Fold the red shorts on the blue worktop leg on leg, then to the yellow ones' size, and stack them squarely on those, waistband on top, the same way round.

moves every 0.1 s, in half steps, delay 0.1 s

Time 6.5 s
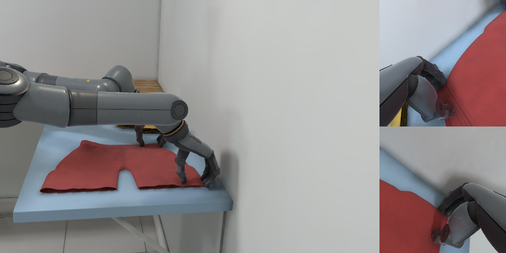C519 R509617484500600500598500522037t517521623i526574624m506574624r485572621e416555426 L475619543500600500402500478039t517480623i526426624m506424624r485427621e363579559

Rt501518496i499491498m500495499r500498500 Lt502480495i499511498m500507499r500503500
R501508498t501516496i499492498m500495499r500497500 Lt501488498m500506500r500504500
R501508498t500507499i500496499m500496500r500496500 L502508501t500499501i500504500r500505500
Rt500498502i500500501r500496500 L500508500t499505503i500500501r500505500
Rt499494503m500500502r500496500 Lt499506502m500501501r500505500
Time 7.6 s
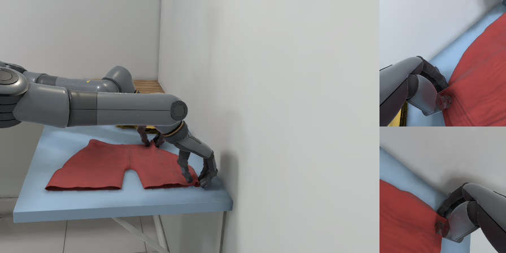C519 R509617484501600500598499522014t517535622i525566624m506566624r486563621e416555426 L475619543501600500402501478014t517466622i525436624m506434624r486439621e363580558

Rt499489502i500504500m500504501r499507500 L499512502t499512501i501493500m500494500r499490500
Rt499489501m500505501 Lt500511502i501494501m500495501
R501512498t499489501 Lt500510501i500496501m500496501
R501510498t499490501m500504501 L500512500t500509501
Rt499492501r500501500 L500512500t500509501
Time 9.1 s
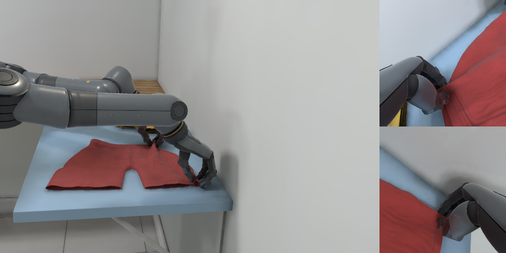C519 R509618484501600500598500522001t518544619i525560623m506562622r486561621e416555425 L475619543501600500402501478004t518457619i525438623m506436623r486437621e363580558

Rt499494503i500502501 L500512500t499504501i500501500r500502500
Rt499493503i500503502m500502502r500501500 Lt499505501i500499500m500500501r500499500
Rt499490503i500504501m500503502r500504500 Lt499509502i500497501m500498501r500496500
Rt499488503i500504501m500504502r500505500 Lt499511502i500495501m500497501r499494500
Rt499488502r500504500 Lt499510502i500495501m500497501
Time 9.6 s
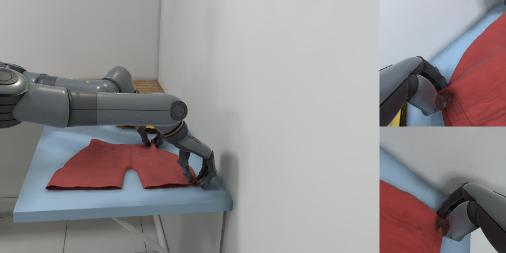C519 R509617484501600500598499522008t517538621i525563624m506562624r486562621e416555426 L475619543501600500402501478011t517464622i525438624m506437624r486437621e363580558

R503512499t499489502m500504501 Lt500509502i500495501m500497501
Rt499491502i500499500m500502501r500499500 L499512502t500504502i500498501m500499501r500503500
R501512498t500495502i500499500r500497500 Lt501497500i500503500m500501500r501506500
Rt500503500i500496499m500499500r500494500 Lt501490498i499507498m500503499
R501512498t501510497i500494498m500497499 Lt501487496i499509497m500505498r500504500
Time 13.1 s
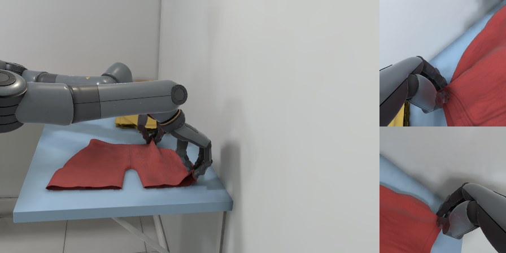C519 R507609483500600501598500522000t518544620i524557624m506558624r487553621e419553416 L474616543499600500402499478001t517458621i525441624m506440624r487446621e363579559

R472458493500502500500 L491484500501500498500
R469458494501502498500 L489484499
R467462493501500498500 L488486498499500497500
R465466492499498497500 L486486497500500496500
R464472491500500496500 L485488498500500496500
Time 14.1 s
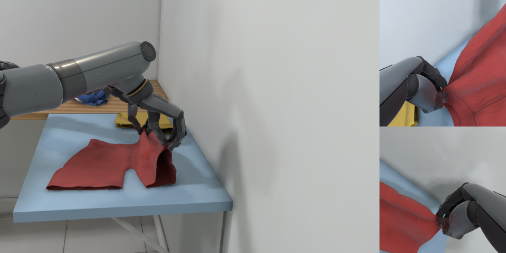C519 R489591480508600502597492522000t518544620i524557624m506558624r487553621e420547393 L467609542507600501403507478001t517458621i525441624m506440624r487446621e355579564

R453480490503500490500e494494462 L478492495502500488500
R451482489501500489500 L477494496502500488500t505471484i498521491r500501500
R450486491501500489500 L477496496501500489500t505471484
R450490491501500489500 L477494496502500488500m500514494
R452496492503500490500 L478498495502500488500i498522490
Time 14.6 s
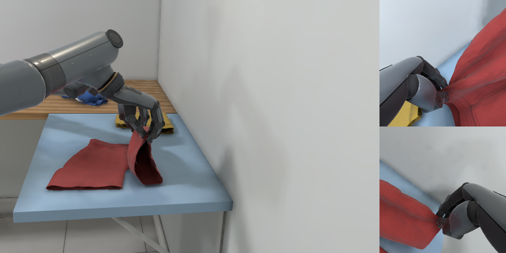C519 R476586477518598504596482521000t518544620i524557624m506557623r487553621e418546383 L461607541517598504404517479001t517457621i525441625m506440625r487447621e347582567

R452498492502500488500 L480500496503500490500
R453500490502500488500 L480502496503500490500e471504507
R453504490502500488500 L479502497502500488500e468506505
R453508490502500488500 L480504496502500488500e467510502
R453512490501500489500 L481504497502498488500e468512500
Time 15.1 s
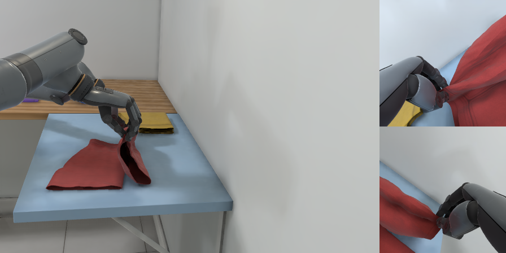C519 R465586475528596507594471521000t518544620i524557624m506557623r487553621e416545376 L457606540527596506406527479001t517458621i525441625m506440625r487447621e339584568

R454514493502500488500t504527485 L481506497503500486500
R454516493502500488500 L480506498503500486500
R456518492502500488500 L480506498502500488500
R459520491502500488500 L481508497502500488500
R464520491503502490500 L484508496503500490500
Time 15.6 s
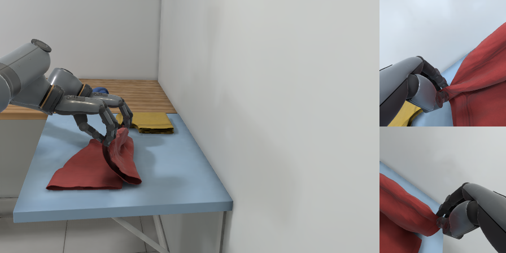C519 R451590473540591510589459520000t518544620i524557624m506557623r487553621e415547373 L451607539539591509411540480001t517457621i525441625m506440625r487447621e330588568

R469518494502500492500 L488508498502500492500
R477514496501500494500 L492506498502500492500
R481512497501500494500 L492506498501500494500
R486510497500500496500 L494504499500500496500
R490506497
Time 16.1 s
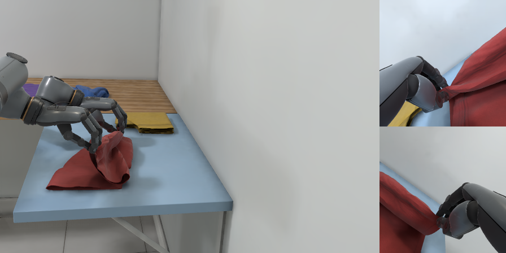C519 R444594471547587511585452519000t518544620i524557624m506557623r487553621e414550373 L448609538547588510414548481001t517457621i525441625m506439626r487447621e324591566

hold
Lr500501500
hold
L499500502
R498500499501500498500
R494502499e504480509 L497500501501500498500
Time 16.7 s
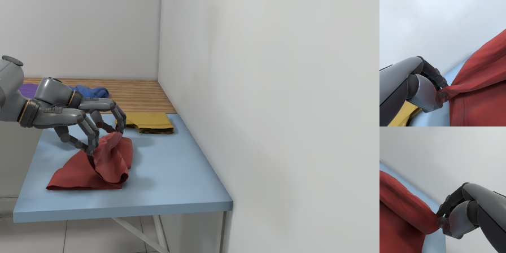C519 R443595471548587511585451519000t518544620i524557624m506557623r487553621e414551373 L448609538547587510415549481001t517457621i525441625m506439626r487448621e323591566

R488506500500500496500e513454518 L497502498501500494500
R482510499500500491500e516428537 L492502498503498490500
R474516497501500489500e517412555 L489504499502498488500
R471520495502500488500e515406577 L488506498502500488500t505471484
R472520496501500487500e510416590 L488506498503500486500
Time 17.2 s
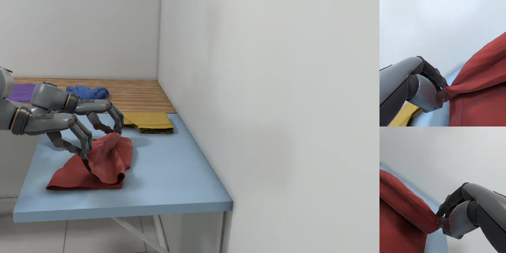C519 R439598471554583513581445518000t518544620i524557624m506557623r487553621e417537380 L446610538554583512419555481001t517457621i525441625m506439626r487448621e320594564

R475522495501500487500e503436598 L488506498503500486500
R475524495503500486500e499458596 L490508497503500486500
R475524495503502486500e497476597 L490508497504500484500
R477526496502502485500e495492591 L489510496504500484500
R477526496502500485500e491504586 L489508499503500486500
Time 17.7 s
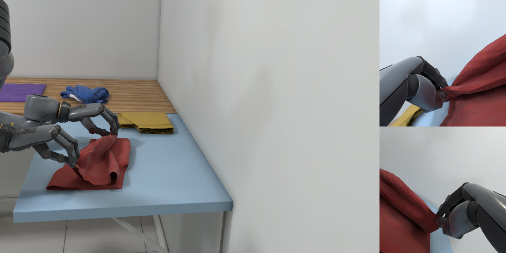C519 R433603470564576515574435516000t518544620i524557624m506557623r487553621e418522405 L444611537564576515426565483001t516457621i525441625m506439626r487448621e312600557

R477528496503500486500e489514581 L489510499502500485500
R479526497503500486500i498480491r500499500e490524572 L490510497502500485500e474524460
R483524497502500488500e489528560 L492510498503500486500e479520463
R488520498500500491500e489522544 L494508499503500490500e486516472
R493516501500502496500e490514534 L496518507502498497500
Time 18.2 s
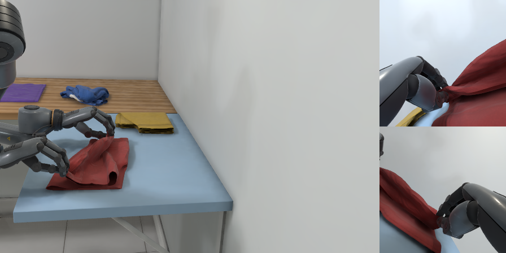C519 R428610469573566517564425514000t517545620i524557624m506555623r487552621e415526426 L441612535574565516436576485000t516457621i525441625m506439626r487448621e305606547

Re494508515
hold
hold
R509506509 L509510509499500502500
hold
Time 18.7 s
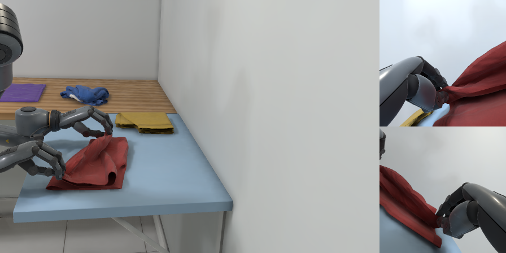C519 R426611468575564517562423513000t517545620i524557624m506555623r487552621e414528430 L440611534576562517439578486000t516457621i525441625m506439626r487448621e304608545

R508504507 L509510509
hold
L508510507
R507504504 L504504505499500502500 B500500500
L499498502
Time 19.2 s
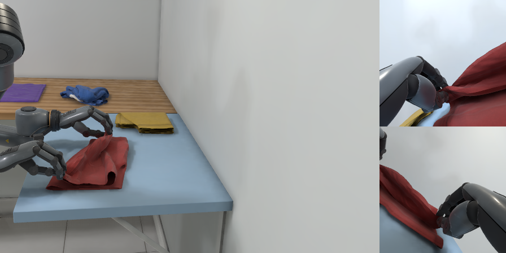C519 R426612469575564517562423514000t517545620i524557624m506555623r487552621e414528430 L440611535576562517439578486000t516457621i525441625m506439626r487448621e304608545

L494492499
L490488497
L492492498
hold
hold
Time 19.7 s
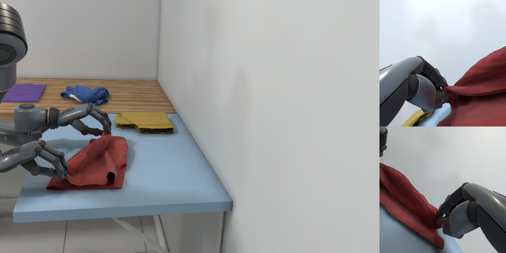C519 R427612469575564516563423514000t517545620i524557624m506555623r487552621e414528430 L439609534576563516439578486000t516457621i525441625m506439626r487448621e303607546

hold
hold
hold
hold
L500498500500500504500
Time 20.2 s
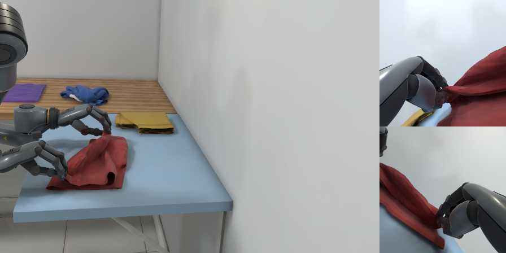C519 R427612469575564516563423514000t517545620i524557624m506555623r487552621e414528430 L439609534576563516439578486000t516457621i525441625m506439626r487448621e303607546

L502498501500500509500
L503498499499500511500
L503502499497500514500
L504502500497500517500
L504506500497500517500
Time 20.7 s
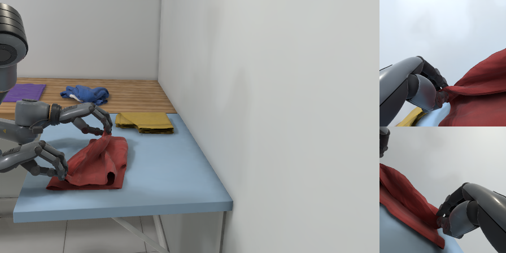C519 R427612469575564517563423514000t517545620i524557624m506555623r487552621e414528430 L440609535570570515432571484000t516457621i525441625m506439626r487448621e305604551

L503504499498500512500
R499500497 L503506499499500511500
hold
hold
hold
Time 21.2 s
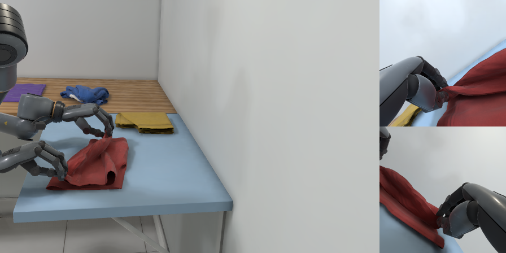C519 R427612469575564517563423514000t517545620i524557624m506555623r487552621e414528430 L440611534563577514425564483000t516457621i525441624m506439626r487448621e309600557

hold
R502498501 L502498501
R503496502t503518491i499485494m500495498r500502500e491492511 L502496501t504479491i499517494m500511495r500498500
R503496502t501501499i500495498m500501500r499506500e491486516 L503496502t502496499i499506498m500505498r499494500
R502496501t499489503i500502500m500505501r499508500e492484514 L503496502t501508502i500499500m500501499r499492500
R504494500t499484504i501506501m500509502r499509500e489486515 L503496502t501513502i500495500m500497499r499491500
Ri500505501m500506501r500504500e489488515 L503498499t500509502i500498500m500500499r500497500
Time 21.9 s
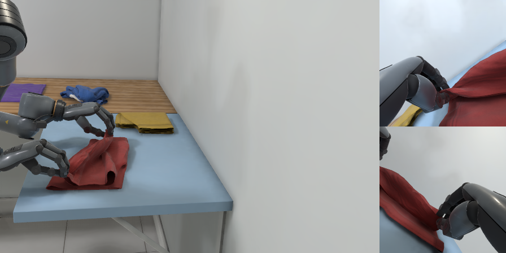C519 R428611469575564517563423514002t517540622i524558624m506558624r486559621e413525432 L441610535563577514425564483005t517462623i525441625m506440625r486442621e310600557

R502496501t500490501i501507501m500507501r499506500e490488513 L504496500t500511501i501494500m500494499r499494500
R503496502t500498500i500502500m500501500r500502500e491486511 Lt500503500i500498500m500498500r500497500
R504496500t500495500i501506500m500505500r499507500e488490514 L503498502t500506500i501494500m500493500r499493500
R503494499t500499500i500502500m500501500r500502500e489488512 L503496502t500500499i500498500m500498500r500498500
R502494501t500494500i501506500m500506500r499507500e495490504 L503496502t500505500i501493500m500494500r499493500
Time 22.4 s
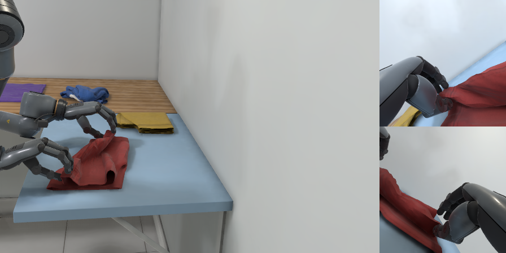C519 R429610470575564517563423514023t516527624i525566625m506567625r486567621e410522436 L442609535563577514425564483024t517474624i525434625m506433625r486434621e311600557

R504496500t500499500i500501500m500501500r500501500e497494501 L503496499t500501500i500498500m500498500r500498500
R504496500t500494500i501506500m500506500r499506500 L503496499t500507500i501493500m500493500r499493500
R504496500t500499500i500501500m500501500r500501500 L504496500t500502500i500499500m500498500r500498500
R503496499t500493500i501506500m500506500r499506500 L504496500t500507500i501494500m500494500r499494500
R503496499t500499500i500501500m500501500r500501500 L504498500t500502500i500498500m500499500r500499500
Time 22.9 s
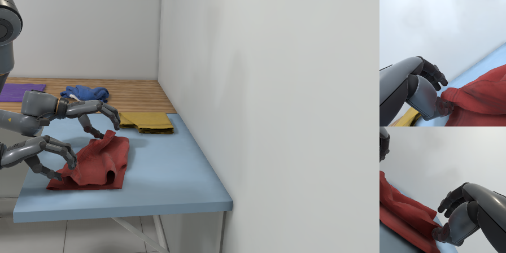C519 R430609470575564517563423514033t516522624i526572625m506572625r485572621e409519436 L443608535563577514425564483035t517479624i526428625m506427625r485427621e312600558

R503496502t500494500i501506500m500506500r499506500 L503496502t500507500i501493500m500493500r499494500
R503496502t500494500i501506500m500506500r499506500e493492508 Lr500495500
R502496501e492492510 L502498501
Re494496506
Lr500499500
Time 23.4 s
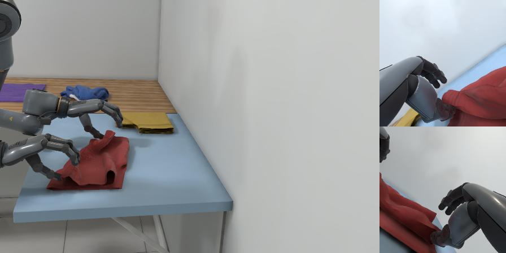C519 R430608470575564517563423514048t516515624i526579625m506579625r484580621e408518437 L444608536563577514425564483049t517486624i526421625m506420625r485421621e313599558

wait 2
R501500498 L501498498
R499500497t500499500i500501500m500501500r500501500 L499500497t500501500i500499500r500499500
R498500499499500502500 L498502499498500503500
R496502500499500506500t500498500i500502500m500502500r500502500 L497502498498500508500t500502500i500498500m500498500r500498500
R496502500499500511500e495484497 L497500498497500510500i500498500
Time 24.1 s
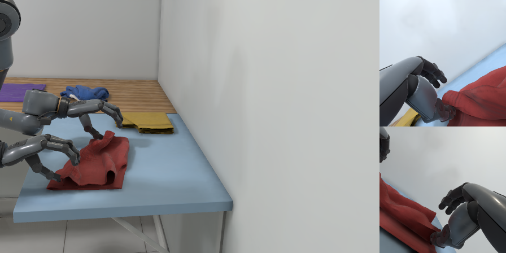C519 R430608470575564516563424514050t516514624i527580625m506580625r484580621e408517437 L444608535562577514425564483050t516487624i527420625m506420625r484420621e314600558

R497502498498500512500t501496500i500503500m500503500r500503500e491476500 L494502499498500512500t500503500i500497500m500496500r500497500
R495500497497500514500e490472497 L494504499496500516500i500497500
R494500499496500516500t500496500i500504500m500504500r500504500 L493502501496500516500t500504500i500496500m500496500r500496500
R495500497495500518500 L494500499496500516500
R497500498496500519500t500496500i500504500m500504500r500504500 L497502498497500517500t500504500i500497500m500497500r500496500
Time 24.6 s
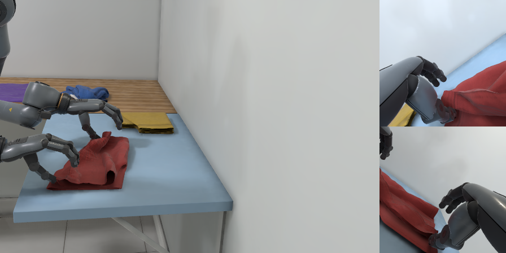C519 R429609469566574515572432516058t517509624i527584625m506584625r484584621e406512436 L442609535552585511418553481058t516490624i527416625m506415625r484416621e316595563

R498500499497500517500 L499500497497500517500i500498500
R500500500496500516500t500497500i500503500m500503500r500503500 L498500499496500516500t501504500i500497500m500497500r500497500
R500498500496500516500 L500498500496500516500
R502496501497500517500t500497500i500503500m500503500r500503500 L499496502497500517500t500503500i500497500m500497500r500497500
R500496500496500519500 L499496502498500515500t500502500e521478516
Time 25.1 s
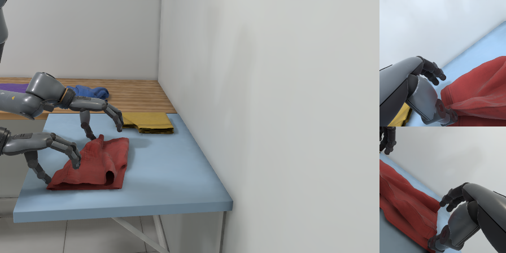C519 R428609469554584512582445518067t517505624i527588625m506589625r484589621e406505429 L441609535539592508410539479067t517495624i527412625m506411625r484411621e321591566

R500496500495500518500t500496500i500503500m500503500r500503500 L500498500497500514500t500503500i500497500m500497500r500497500
R502496501496500516500 L502498501497500514500
R502496501496500516500t500497500i500503500m500503500r500503500 L502496501497500514500t500503500i500497500m500497500r500497500
R503496499497500514500r500502500 L502496501498500512500r500498500
R503496499499500511500 L500498500499500511500i500498500m500498500
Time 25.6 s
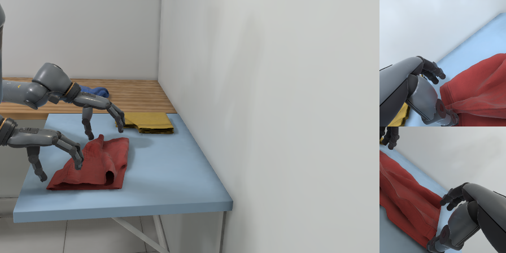C519 R427609469540591508589459520075t517501624i528592625m506592625r483593621e405499421 L440609535526596505406526479074t517499624i528408625m506408625r483407621e327586569

R500496500500500509500 L500498500499500506500
R500498500
hold
L500498500
hold
hold
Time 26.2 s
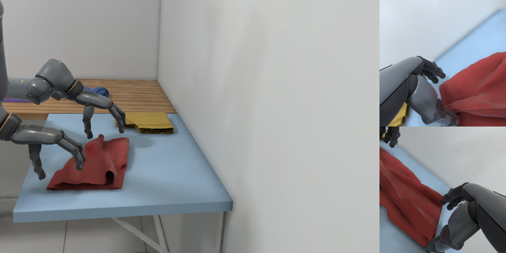C519 R427608469534594508592465520077t517500624i528593625m506594625r483594621e405497417 L440608535521598505405521478078t517500624i528406625m506406625r483406621e329585570

hold
R501498503499500502500 L498500499499500502500
R503498506499500506500
R509498512496500511500 L497500501499500502500
R512498516496500516500 L497500498501500503500
R513496521496500519500 L495500497500500504500
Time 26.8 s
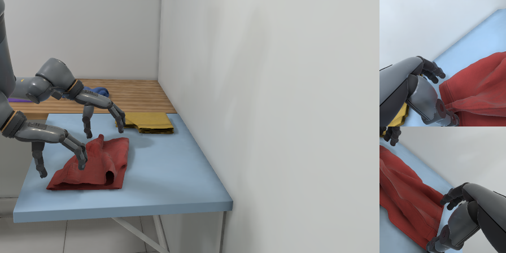C519 R429608471528596506593471521077t517500624i528593625m506594625r483594621e405497416 L440608535519598504404520478078t517500624i528406625m506406625r483406621e329585570

R514496524495500520500 L492500498500502504500
R514498524495500522500 L489502499499502506500
R512498523495500522500 L489502499499500506500
R510500519495500520500 L489500499499500506500
R509504517497500521500 L489502499499500506500
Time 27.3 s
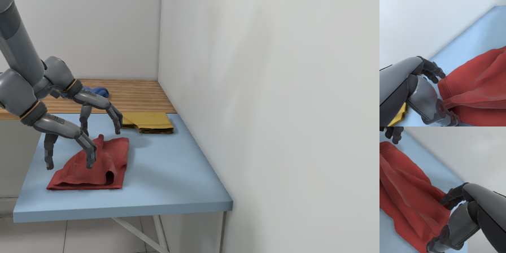C519 R431607477509600501597491522077t517500624i528594625m506594625r483594621e405496412 L437609535515599503403515479078t517500624i528406625m506406625r483406621e329584570

R507516516497500521500 L488502498499500506500
R507528513495500520500e516526504 L489502496499500506500
R503532511497500517500e514524508 L489504499499500506500
R501524507499500511500 L488504500497500505500
R493514501499500506500 L488502500497500505500
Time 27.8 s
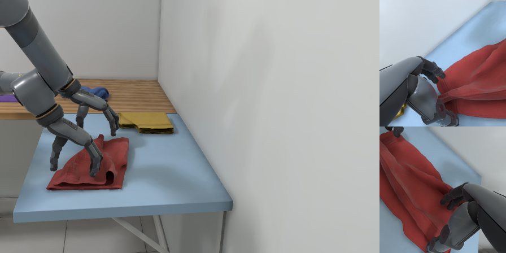C519 R432613481491600498597509522077t517500624i528594625m506594625r483594621e409501412 L434610534509600502403509479078t517500624i528406625m506406625r483406621e329583571

R486504497 L489502499500500504500
R474500493 L490502497
R469500490 L491502495501500503500
R467500489 L494502499
R469500490 L496502500499500502500
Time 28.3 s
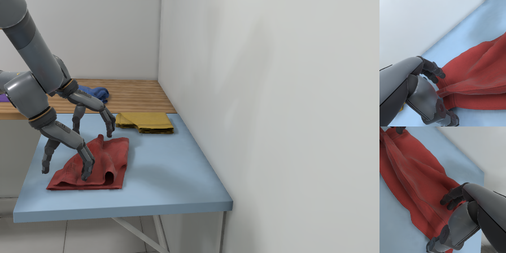C519 R427614479490599498597511522077t517500624i528594625m506594625r483594621e409502412 L431610533506600501402506479078t517500624i528406625m506406625r483406621e327583571

R476500494 L496500500
R484500496
R492500498
hold
hold
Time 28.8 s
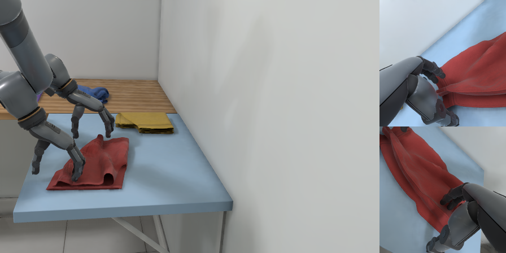C519 R422614478490599498597511522077t517500624i528594625m506594625r483594621e408500412 L431610533505600501402505479078t517500624i528406625m506406625r483406621e327583572

R498498499 L500504500498500503500
R496498500 L499508502498500508500
R494500499 L497512501499500511500
R489502499 L496514500498500512500
R488500498 L494512499498500512500
